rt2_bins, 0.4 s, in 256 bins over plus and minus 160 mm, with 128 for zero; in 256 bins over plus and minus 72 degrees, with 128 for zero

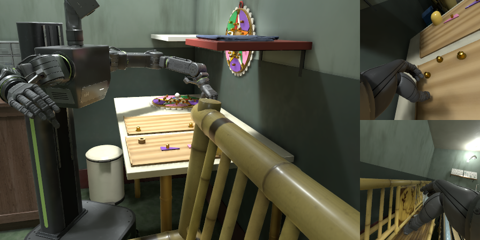R 391 -576 258, 72 1 -69, 53 -65 54, 81, tips 13 -10 103, 18 89 104, 3 90 105, -11 90 102, -24 88 86. L 538 317 69, -1 0 -100, -82 57 0, 34, tips 13 -16 105, 20 -62 106, 5 -63 105, -8 -34 55, -18 -33 50. Base. Camera 815 -1084 437, -27 92 -29, 96 29 1

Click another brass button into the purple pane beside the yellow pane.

0 128 128 128 128 128 128 0 128 128 128 128 128 128 128 128 128 128 128 128 128 128 128 139 115 116 128 128 129 146 128 128 128 128 128 128 128 128 128 128 128 128 128 128 128 128 128 128
